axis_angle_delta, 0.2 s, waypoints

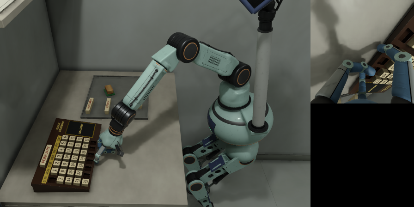R 580 286 9, 38 -3 -92, 92 -8 38, 68, tips 0 22 113, 45 22 147, -46 27 147. Base. Camera 443 1186 960, -7 -80 -60, -100 7 2

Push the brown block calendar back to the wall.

position: 3.0 -0.2 0.0; rotation: -0.20 -0.98 0.00 2.2; gripper: 7.2; thumb: 0.0 0.2 -0.2; index: 0.1 0.3 0.0; middle: -0.1 0.3 0.0
base: 0.0 0.1 0.0
